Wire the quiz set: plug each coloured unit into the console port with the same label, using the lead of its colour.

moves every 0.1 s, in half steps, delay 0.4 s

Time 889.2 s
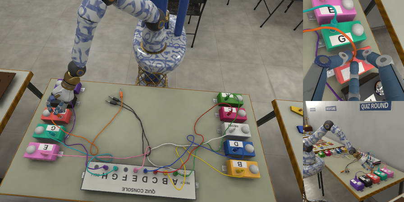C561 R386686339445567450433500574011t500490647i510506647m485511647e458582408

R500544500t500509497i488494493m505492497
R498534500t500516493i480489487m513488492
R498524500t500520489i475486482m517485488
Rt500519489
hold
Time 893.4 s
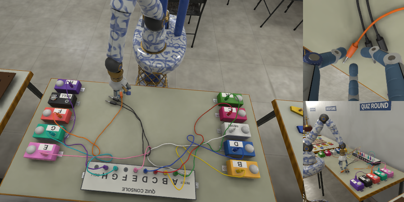C561 R460702377498600507402499480031t500477647i520512647m480512647e484569406

R498502504
R494506510
R490512514500502500500
R490516516
R492520512498502500500
R496520508
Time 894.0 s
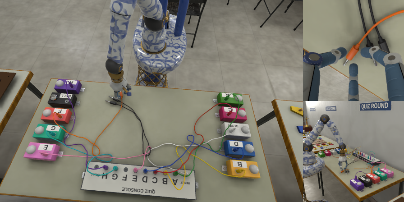C561 R460704378498600507402500480031t500477647i520512647m480512647e484569405

R498514502
R500508500
R498504500
R496502500
R494502500
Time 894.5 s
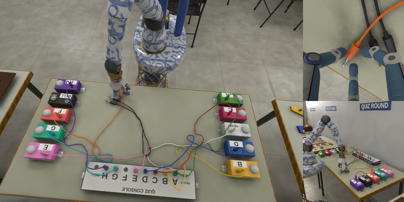C561 R458708381499600506402500482031t500477647i520512647m480512647e481571404

R494502500
R496504498
R500506498
R502506500
R504506500t500503500i500499501m503498500
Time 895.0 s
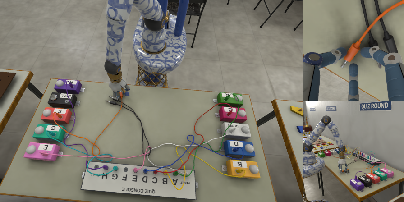C561 R457709381499600506402500482031t500477647i520512646m480512647e480572403

R504506500t500501500i495497501m507496500
Rt500501500i496497501m506496500
R500504500t500505498i497498498m505497497
Rt500511495i491494493m510494493
Rt500517492i484490488m516491488
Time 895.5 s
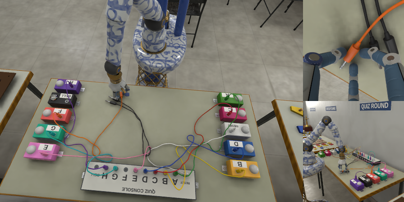C561 R457710381498600506402500482028t500477647i517511646m480512647e479573403

Ri485491490
Rt500516493i485490491m514490491
Rt500513494i489492494m510492494
Rt500514494i487491493m512491493
Rt500515493i486490491m513490491
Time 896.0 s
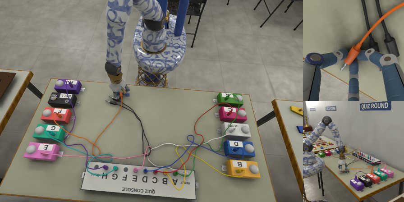C561 R458711381499600506402500481015t500481645i512508643m489508644e479573402

Rt500514494i487490492m513491492
R500490502t500515493i487490491m514490491
R500476500
R500454498t500513494i489491493m510492493
R502432494498500502500t500510495i492493495m507494495
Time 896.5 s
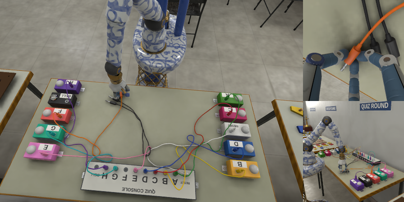C561 R458711381499600506402500482013t500482645i510508644m490508643e479573402

R506414480494502506500
R509410462488502510500t500512495i490492494m510492494
R513412444482500514500t500514494i488491492m512491493
R515416432476500518500t500515493i486489490m514490491
R517424426474500522500
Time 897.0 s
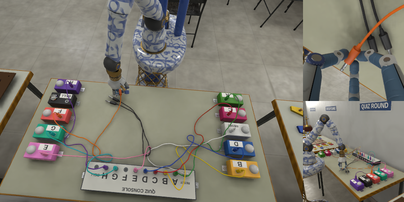C561 R458702380498600506402499482014t500482646i510508644m490508643e483568408

R517430420472498524500
R519448416472496522500
R519466414470494520500t500510495i492493495m507494495
R519482410466492516500t500512494i490492493m509493494
R517494408464490510500t500514493i488491492m511491492
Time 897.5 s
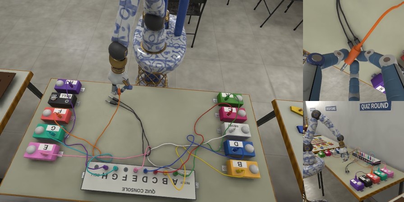C561 R460679365484598488403482484013t500482646i510508644m490508643e497558422

R513502412464490502500t500515492i486490491m513490491
R511504414464490496500
R509502420464490488500
R507504422464490484500
R505506426466490480500e440524465
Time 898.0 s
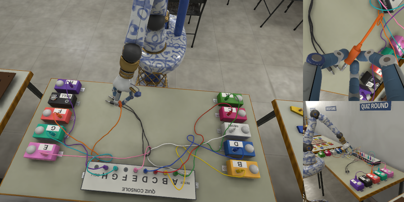C561 R465671341471587460408463486013t500482646i510508644m490508643e505558420

R507510426468490478500e441532461
R507516422468492478500e441540453
R505518418468494478500e445550447
R505520414466494476500e449558441
R507522414466496476500e451566439
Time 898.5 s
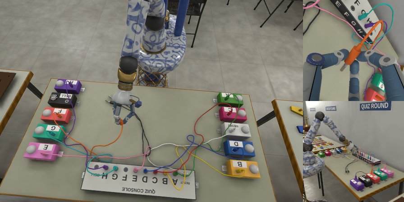C561 R468672319484573434405470489013t500482645i510508644m490508643e497563410

R507524416466498478500e455572439
R505526422466498480500e461578441
R503526434464498484500
R501528446462500489500
R499528460468502494500
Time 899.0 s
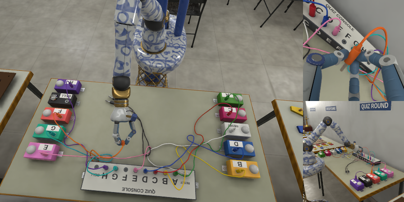C561 R472676296502553415401488490013t500482645i510509644m490508643e484576396

R498526470476502496500
R496518480484502498500
R496510488t500512494i490490493m511492493
Rt500509496i493492495m508494495
hold
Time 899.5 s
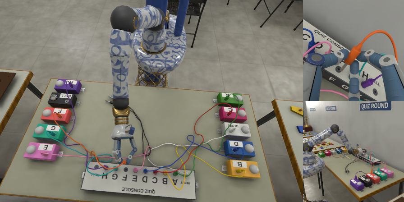C561 R474681279509526404400498490013t500482645i510509644m490508643e476596383

R500500500t500510496
Ri492494495m507494495
R500502500
R498506500498500500500
R498512500
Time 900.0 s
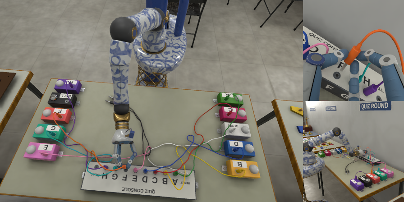C561 R473684276508519402400498491014t500482646i511508644m490508643e475602380

R498522498498500500500
R498530498
R498528498
R500522500
R500516502
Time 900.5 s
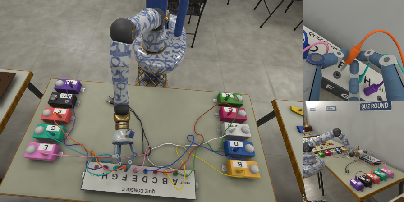C561 R473685276508518402400498491014t500482646i510508644m490508643e475604379

R500514500
R500510500
hold
R500504502
hold
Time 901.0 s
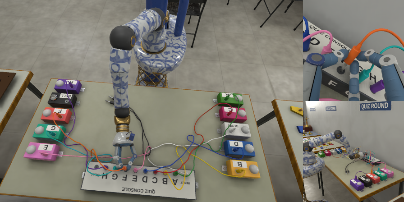C561 R473692276508517402400498491014t500482646i510508644m490508643e474610377

R500500500
hold
Rt500513494i490491494m510493494
R500498504502500500500t500516492i487489491m514491491
R500498506506500500500i486489490m514490490
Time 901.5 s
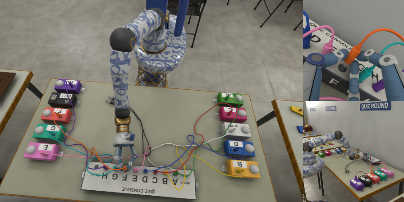C561 R473693276508517402400498491014t500482646i510508644m490508643e474611377

R498498508512500500500t500517491i485488490m515489490
R498500506520500500500t500518491m512489491
R500502504528500502500m509489493
R502504502532500502500t500519490i485488490m508489493
R502508500530500502500t500522488i483486487m510487491
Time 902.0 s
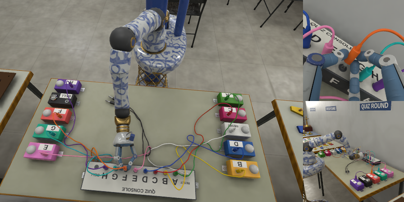C561 R473693276508519402400498491012t500482646i510508643m492508643e474610377

R502512500524500502500t500524486i480484484m513485488
R500514502516500500500t500525485i479483482m513484487
R500514504
R500510504504500500500i479484483
hold
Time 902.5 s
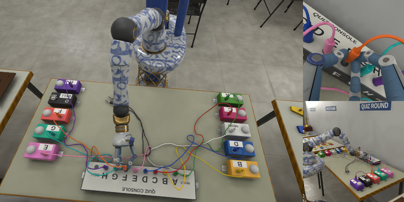C561 R473694277507540409400499491010t500482646i509508643m496508642e476602380

Ri479483483m511483488
hold
R500500500500500500500
hold
hold
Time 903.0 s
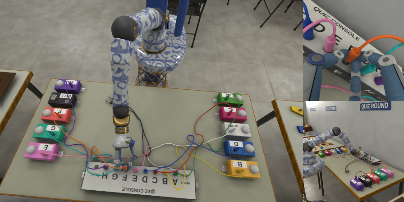C561 R473696276507546411400499491009t500482646i509507643m497507642e477601380

Ri480483483m510482488
R500500500
hold
hold
hold
Rt501524486i480485484m510484489
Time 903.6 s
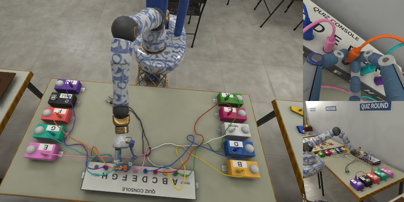C561 R473696276507546411400499491009t500482646i509507643m496507642e477601380

R500502502t500512494i491492493m505493495
R500504504502500500500t500499500i501500500m499500500
R500506506i501500500m498500500
Rt500499500i501500500m498501500
Rt500499499i500500499m498501500
Rt500498499i501500499m497502500
hold
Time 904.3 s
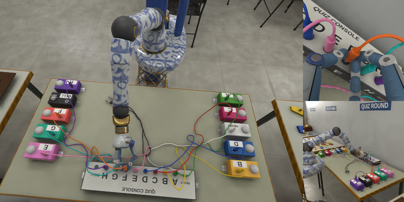C561 R473696277507546412400499491012t500480646i511508644m496507642e477601380

Rt500499500
Rt500501500
R500496500
R500488500502500500500
R500478500508500500500
R500468498516500500500
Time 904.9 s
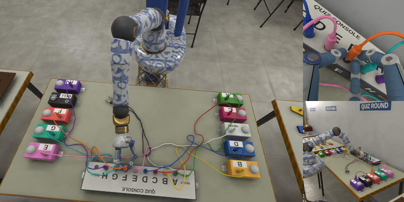C561 R473697277507547412400499491017t500478645i513509643m493509642e477601380

R500458498524500500500
R500458498528500500500i500500501m499500501
R500466498526502500500t500498501i506502504m490501505
R500480496518502502500t500503501i502500503m494499505
R506490496510500500500i501499502m497498503
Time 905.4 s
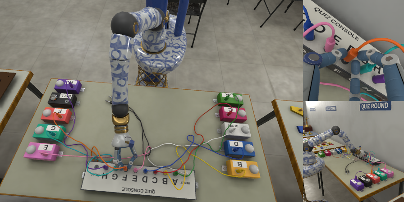C561 R473693277507551415400499491017t500479646i513509643m492509642e477597382

R506496496t500504500i497498501m502498501
R502500496t500505500i497498500m504497500
Rt500505500i496497500m504497500
R502500498i496497500m504497500
R502500500t500505500i496497500m504497500
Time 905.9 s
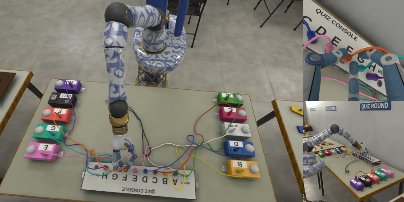C561 R473686276506566425400500492020t500480647i515509646m486509646e471594387

R502502500t500505500i496497500m504498500
R502504498t500505500i495497500m505497500
R500508498t500506500i495498500m501499500
R500518500t500500499i495497499m500498499
R500530500i494496499
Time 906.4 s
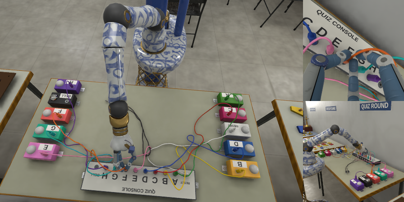C561 R474686276506567426400500492008t500487647i510506647m491506647e470595387

R500538500t500504498i496497497m502495498
R500544498t500511496i489494493m506492496
R500544500t500512496i487494492m505491497
R500540498t500511495i485493491m505490496
R500528498t500512495i484492491m505489496
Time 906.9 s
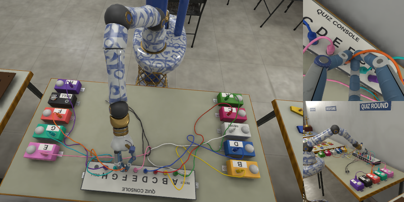C561 R474688276506566425400500492004t500488647i508504648m496507646e471595386

Rt500513494i483492490m506489495
Ri481491489m507488494
Rt500514493i480491488
Rt500515493i479490487m508487493
Rt500516492i478489486m509486492
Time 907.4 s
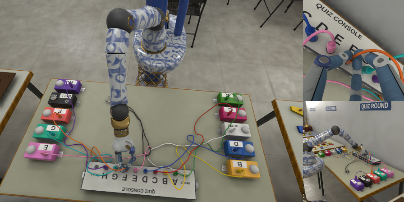C561 R474692276506565425400500492003t500490647i510504648m501508644e472598384

Ri477489485m510486491
Rt500517491i476488484m511485490
Rt500518490i475488483m513486489
Rt500514492i479490486m509488491
R498520498t500502497i492497493m497495498
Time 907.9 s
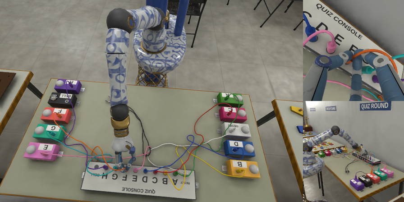C561 R474692276506565425400500492003t500490647i510504648m501508644e473598384

R496512500t500490500i507505498m483502503
R494502502t500486501i511507499m479505504
R492496504t500485501i512508500m477506505
R492490506t500488501i507505501m480506504
R494490510t500497500i504503500m492501501
R496494514t500502500i502501500m500498500
R496496528i501500500
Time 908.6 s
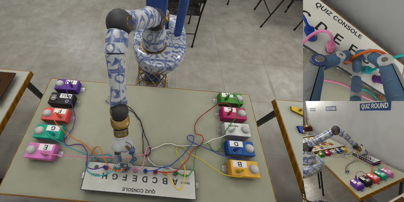C561 R473693276506566425400500492013t500484646i513507646m494510643e472598384

R495492548500500502500i500499500
R495480570504500506500e534440528
R493470586510500512500m501500500e541426539
R491468590518500518500
R489476584524500526500
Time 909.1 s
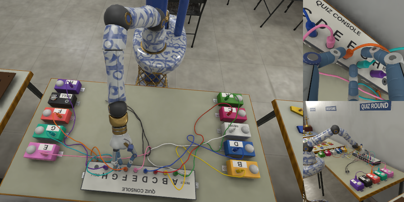C561 R472691279506567426400500492033t500476646i521512646m478512647e471594387

R489486572528500528500
R491492560530502528500
R489498552532504528500
R491500550534504528500
R491498552536502526500
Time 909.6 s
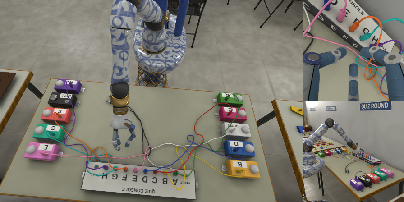C561 R469685301497574433401488491031t500477646i521511646m480512647e482577396

R487500554536500522500e508492510
R485500558536494518500e490494512
R483502562538488515500e478494516
R483502564534482506500
R481502562532476498500
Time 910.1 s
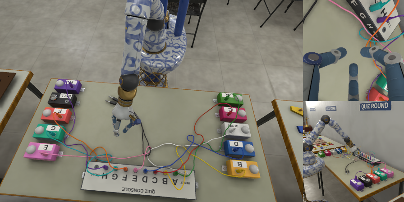C561 R466684316476586455407467486031t500477646i521511646m480512647e494571399

R481502558526470494500
R481502552522466490500
R483502550518466488500
R483504548516466488500
R485508546514464488500
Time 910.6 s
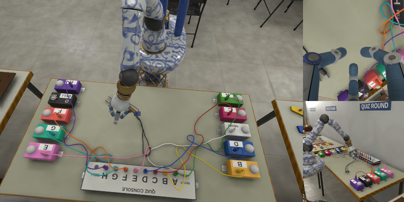C561 R461684332472593478413465464031t500477646i521511646m480512647e488569405

R485516544514462488500
R485524544512462488500
R485532546512462490500
R485540550512462494500
R485548554514462498500
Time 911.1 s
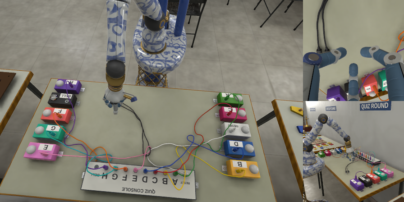C561 R458685346486598487427481434031t500477646i521511646m480512647e477568413

R487552550514468502500e470522494
R489552544514476506500
R492544532510486506500
R496530516506492504500
R500514506
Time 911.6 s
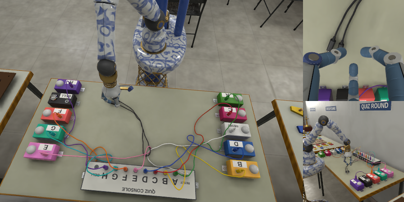C561 R454694359497600495454494411031t500477646i521511646m480512647e466571416

R500504502
hold
hold
R494500498
R486502498
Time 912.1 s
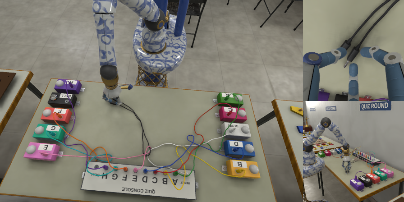C561 R452704366493600502466500406031t500477646i521511646m480512647e463575413

R476508496500498500500
R468514494500496500500
R470520496
R478520496
R490516498
R498508500
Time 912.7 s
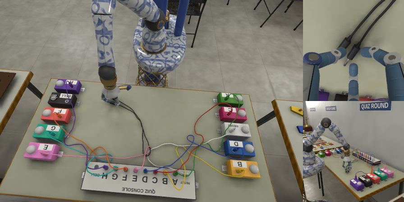C561 R450705365493600502466500406031t500477646i521511646m480512647e462577412

R506504502
R512500504
R514502504
R512504504
R508506502
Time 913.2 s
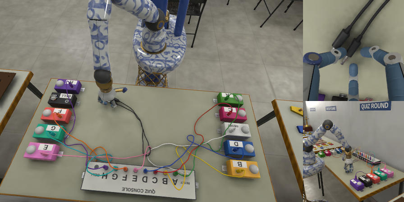C561 R445709365494600502468500405031t500477646i521511646m480512647e458580411

R502506498t500502500i498500500m503498500
R500506496t500508500i494497500m507496500
R498504496t500511500i491495500m510494500
R500502498t500510500i491495500m505497499
R500504500t500503498i497498498m505497497
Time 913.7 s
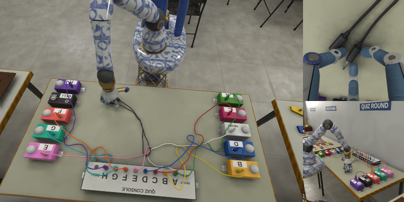C561 R448710366493600502468500405031t500477646i520511646m480512647e460580410

Rt500509494i490494493m512492491
R498506500t500515490i483490488m520487486
Rt500517491i482489488m520487487
Ri483489490m518487489
R500502500i485489491
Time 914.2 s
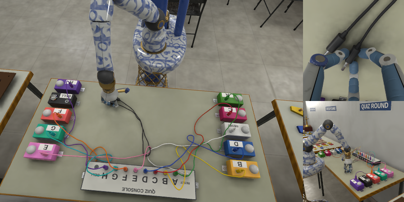C561 R448711365493600502468500405020t500483648i516509647m485510648e460580409

Rm516486489
hold
hold
R500492500
R500476500
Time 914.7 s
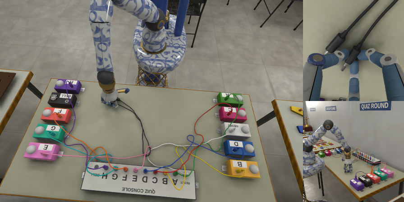C561 R448711365493600502468500405015t500483646i513509644m488509645e459581409

R500450498
R498426494498500496500
R494410478492502490500i488490492m515489490e495472558
R487404460488504482500
R481408442482506476500
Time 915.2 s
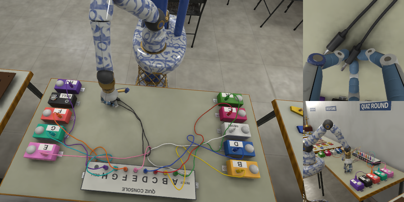C561 R448709365493600502468500405015t500483646i513508644m488508645e460580410

R479416430478508470500
R479424426478510468500m511489491
R477436424476510466500
R477456424476510466500
R475472424476510466500
